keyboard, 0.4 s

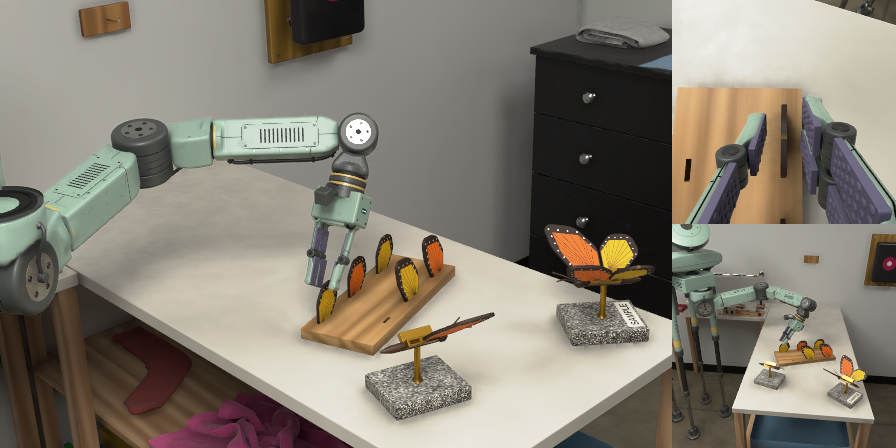R -48 760 1585, -26 85 -46, -87 0 49, 26. Camera 852, -2 39 92, 100 4 0

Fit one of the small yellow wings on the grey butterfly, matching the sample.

> f32 x9
